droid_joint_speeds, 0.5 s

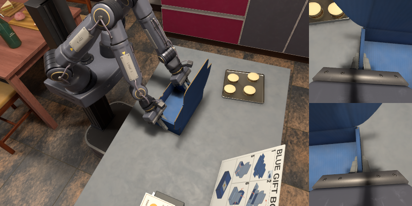R joints -43 65 -45 111 -33 -15 58, 536 -129 876, 55 -2 -84, -3 -100 0, 9. L joints -37 60 -35 109 -5 -11 22, 547 111 884, 56 -2 -83, -3 -100 0, 9. Torso joints 584. Base. Camera 830 -576 1759, -37 48 -79, 86 50 -10

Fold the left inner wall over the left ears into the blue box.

[0.00, -0.01, 0.01, -0.01, -0.01, 0.01, 0.00, 0.94, 0.07, 0.07, 0.06, -0.03, 0.13, -0.06, -0.12, 0.94, -0.003, 0.000, 0.000, 0.000]
